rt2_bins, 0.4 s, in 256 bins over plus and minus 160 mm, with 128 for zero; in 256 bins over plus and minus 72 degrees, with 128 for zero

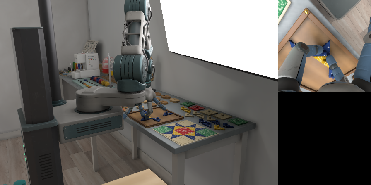R 367 109 32, 0 8 -100, 0 100 8, 17, tips 0 -18 158, 122 0 140, 0 18 158, -122 0 140. Base. Camera -245 -963 465, 46 85 -24, 87 -48 -3

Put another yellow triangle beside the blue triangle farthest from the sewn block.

0 129 128 137 128 128 128 227 128 128 128 129 128 128 128 128 128 127 128 127 128 128 128
